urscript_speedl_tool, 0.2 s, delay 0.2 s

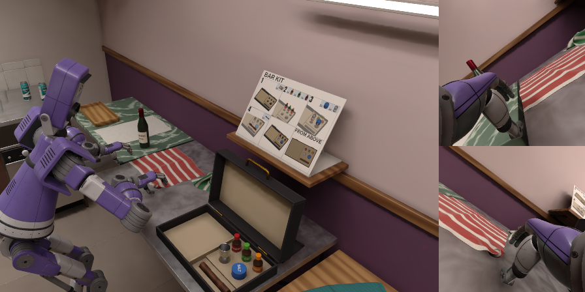R -299 1044 1491, 45 82 34, 66 -57 49, 56, tips 16 9 121, 21 79 125, 4 80 125, -13 80 122. L -517 1045 1772, 46 82 33, -66 57 -49, 56, tips 15 -9 121, 21 -79 125, 4 -80 125, -12 -80 122. Base. Camera 1077, 0 48 88, 100 0 0

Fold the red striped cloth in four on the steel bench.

speedl(in_tool([0.013, 0.098, 0.014, 0.45, -0.03, 0.07]), a=5) # right
rq_move(118) # right
set_thumb([0.004, 0.040, 0.011]) # right
set_index([0.000, 0.000, 0.000]) # right
set_middle([0.000, 0.000, 0.000]) # right
set_ring([0.000, 0.000, 0.000]) # right
speedl(in_tool([0.148, -0.075, 0.120, -0.38, -0.14, -0.21]), a=5) # left
rq_move(120) # left
set_thumb([0.002, -0.032, 0.006]) # left
set_index([0.000, 0.000, 0.000]) # left
set_middle([0.000, 0.000, 0.000]) # left
set_ring([0.000, 0.000, 0.000]) # left
set_base([0.000, 0.000, 0.00])
